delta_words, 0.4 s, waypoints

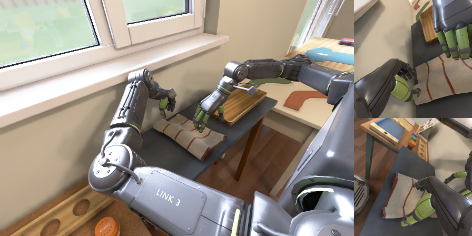R 121 450 491, 1 100 0, -87 1 -49, 95, tips 15 -8 124, 21 101 126, 4 102 125, -12 103 121, -28 101 104. L -59 425 551, -2 100 3, -51 1 -86, 34, tips 15 -22 124, 21 -71 125, 4 -71 125, -12 -72 121, -28 -74 109. Base. Camera 532, -3 64 77, 100 4 0

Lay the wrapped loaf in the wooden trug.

R left 64 up 9 ccw 5 open 1t500500500i500501500m500500501r500500500l501500499 L left 75 up 15 near 94 tipnear 2 tipright 1 close 1t500500500i500500500m500500500r500500500l500500500 B500500500
